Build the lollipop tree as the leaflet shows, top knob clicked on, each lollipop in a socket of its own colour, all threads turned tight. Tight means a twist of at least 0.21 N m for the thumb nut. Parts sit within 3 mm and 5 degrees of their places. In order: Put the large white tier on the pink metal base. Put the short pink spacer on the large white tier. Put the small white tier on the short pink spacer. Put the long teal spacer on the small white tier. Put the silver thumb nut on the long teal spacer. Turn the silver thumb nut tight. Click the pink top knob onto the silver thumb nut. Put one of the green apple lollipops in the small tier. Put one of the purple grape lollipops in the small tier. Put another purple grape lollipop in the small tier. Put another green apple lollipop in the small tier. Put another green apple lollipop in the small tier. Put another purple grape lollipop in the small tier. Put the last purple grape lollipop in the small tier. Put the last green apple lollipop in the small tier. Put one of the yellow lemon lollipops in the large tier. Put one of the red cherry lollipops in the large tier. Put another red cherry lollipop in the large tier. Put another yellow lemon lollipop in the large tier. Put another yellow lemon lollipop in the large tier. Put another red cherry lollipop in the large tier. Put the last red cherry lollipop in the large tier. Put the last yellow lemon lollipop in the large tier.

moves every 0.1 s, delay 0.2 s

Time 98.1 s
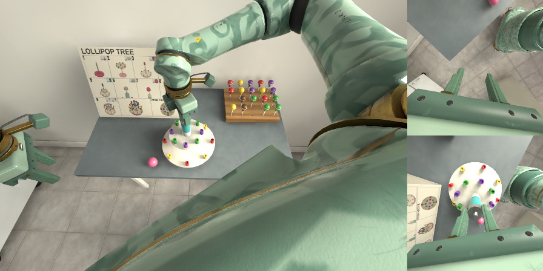C560 R483609328499600500537501407029e551538345 L401605284501600501557500418048e373530219 E467560

R499501499501552501500
R499501499501553501500
R499501499501552501500
R499501499501552501500
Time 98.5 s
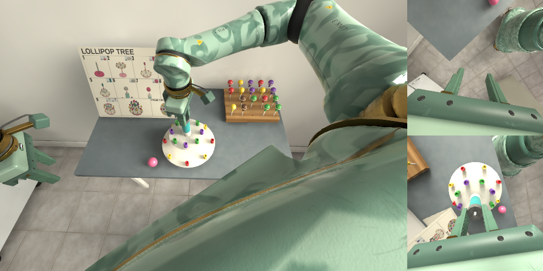C560 R483609328499600500462499408029e553543345 L401605284501600501557500418048e373530219 E467560

R499501499501553501500
R499501499501552501500
R499501499501552500500
R499501499501552500500
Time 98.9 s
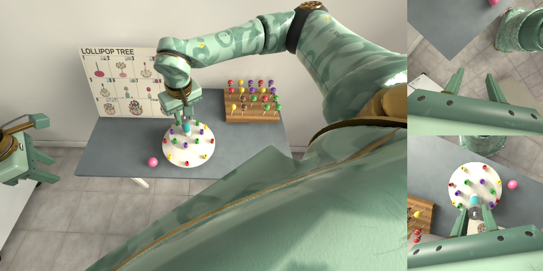C560 R483609328498600500408498460029e554549344 L401605284501600501557500418048e373530219 E467560

R499501498501552500500
R500501498501552500500
R500501498500543500500
R500501498500530500500
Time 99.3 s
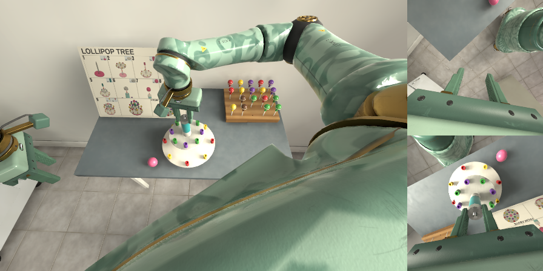C560 R482609328498600501406498535029e554555343 L401605284501600501557500418048e373530219 E467560

R500501498500520500500
R500501498500517500500
R500501498500517500500
R500501498500517500500
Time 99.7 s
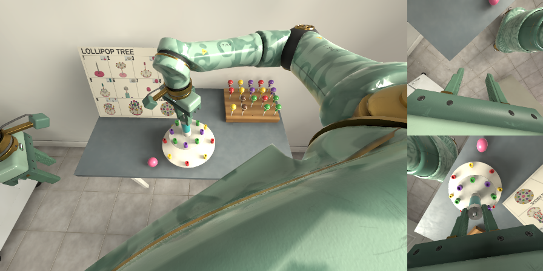C560 R482609328498600501425498567029e555557342 L401605284501600501557500418048e373530219 E467560

R500501498500517500500
R500501497500517500500
R500501497500517500500
R500501497500517500500
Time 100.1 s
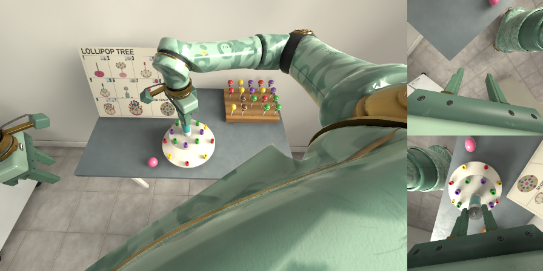C560 R482609329498600501445498583029e554560342 L401605284501600501557500418048e373530219 E467560

R500501497500517500500
R500501497500517500500
R500501497500514500500
R500501497500509500500
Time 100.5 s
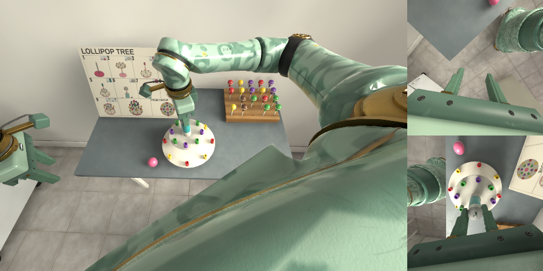C560 R482609329498600501468499595029e554562341 L401605284501600501557500418048e373530219 E467560

R500501497500506500500
R500501497500506500500
R500501497500506500500
R500501497500506500500
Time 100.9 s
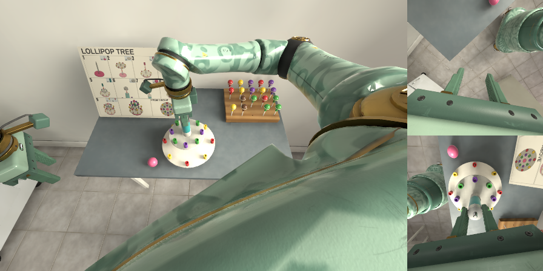C560 R482609329498600501479499598029e554563341 L401605284501600501557500418048e373530219 E467560

hold
R501501497499502500500
R500499499500500500500
hold
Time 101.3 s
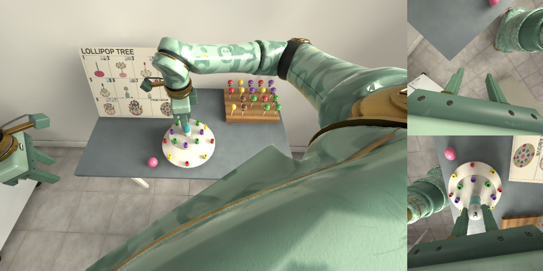C560 R482609329498600501485499599029e554563340 L401605284501600501557500418048e373530219 E467560

hold
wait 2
R500499499500499500510
hold
hold
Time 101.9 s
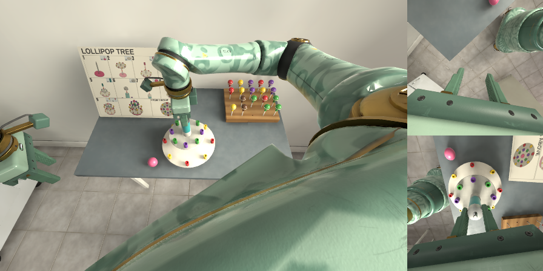C560 R482609329498600501484499599039e554563340 L401605284501600501557500418048e373530219 E467560

hold
R500500500500493500500
R500500500500472500500
R501500500500452500500
R501499500500443500500
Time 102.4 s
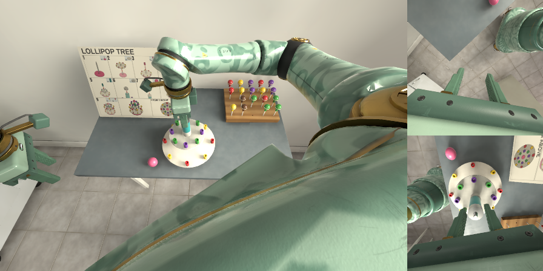C560 R482609329498600501476499597039e554562341 L401605284501600501557500418048e373530219 E467560

R501499500500442500500
R500499500500442500500
R500500500500442500500
R500499501500442499500
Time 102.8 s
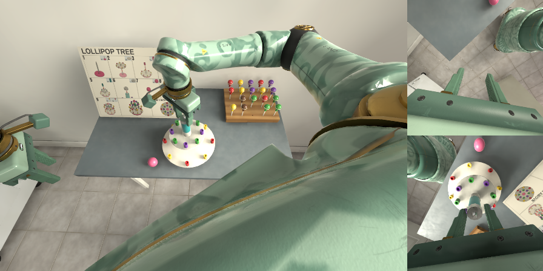C560 R482609329498600501413498548039e554555343 L401605284501600501557500418048e373530219 E467560

R501499500500450499500
R500499500500471500500
hold
hold
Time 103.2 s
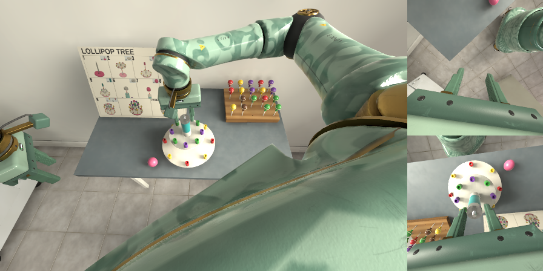C560 R482609329498600501403499474039e554549344 L401605284501600501557500418048e373530219 E467560

R501500499500501500461
hold
R500500499
hold
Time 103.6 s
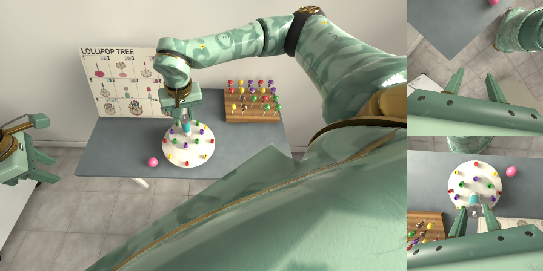C560 R482609329498600501404498472030e554549344 L401605284501600501557500418048e373530219 E467560

hold
R500500499500504500500
R500500499500511500500
R500500499500515500500
R500500500500516500500
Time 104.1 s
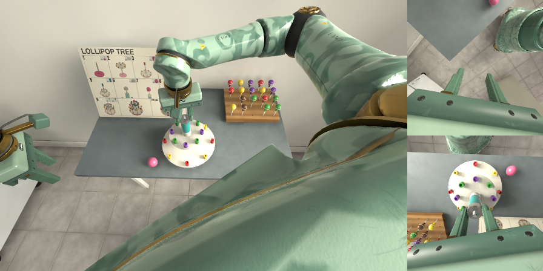C560 R482609329498600501402498479030e554550344 L401605284501600501557500418048e373530219 E467560

R499500500500517500500
R499500500500518500500
R500500500500495500500
hold
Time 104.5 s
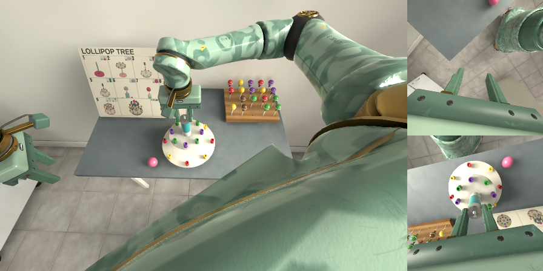C560 R482609329498600501400498501029e554552344 L401605284501600501557500418048e373530219 E467560

hold
hold
hold
R500500499500499500519
hold
